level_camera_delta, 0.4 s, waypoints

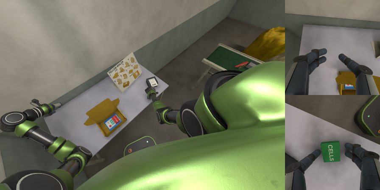R 92 987 555, 0 100 0, -31 0 -95, 62, tips 0 -39 145, 12 39 147, -12 39 146. L -615 636 250, -30 86 41, 76 -5 65, 30, tips 0 24 146, 12 -23 146, -12 -23 146. Base. Camera 1006, 0 87 50, 100 0 0

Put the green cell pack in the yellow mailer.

R500500500500499500482t500510501i500488499m500489501 L500500500500500500499t500500500i500499500m500500500 B500500500
